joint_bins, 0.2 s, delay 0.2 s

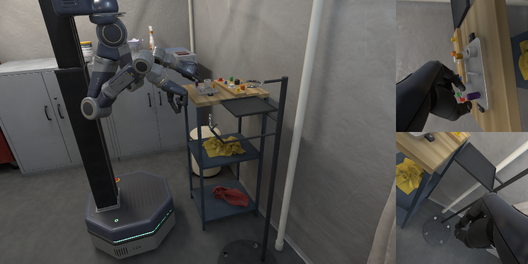R joints -4 -19 48 138 36 -91 -26, 287 -312 873, 0 0 -100, 100 0 0, 0, tips 14 38 124, 18 49 125, 6 44 69, -10 41 61, -22 40 55. L joints -12 14 -42 109 -34 -79 -15, 458 0 903, 58 48 -66, -66 75 -4, 11, tips 15 -28 125, 15 -65 125, 6 -44 72, -10 -41 64, -21 -38 58. Torso joints 555. Base. Camera 102 -1210 1231, 25 86 -45, 95 -30 -4

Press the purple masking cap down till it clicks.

128 128 128 128 128 128 128 0 128 128 128 128 128 128 128 128 128 128 128 128 128 128 128 125 142 140 130 152 109 140 31 128 128 128 128 128 128 128 128 128 128 128 128 128 128 128 128 128 128 128
